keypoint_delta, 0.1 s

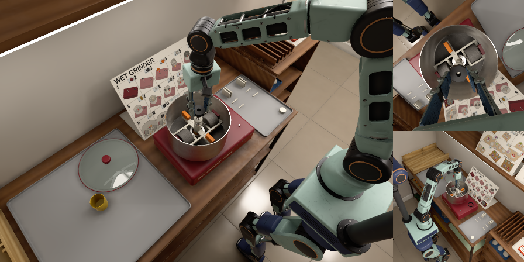R 36 644 511, 1 100 -1, -91 1 -40, 42. Base. Camera 926, 3 84 54, 100 -4 0

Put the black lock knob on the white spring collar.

R499501499490500495511500504 B500500500
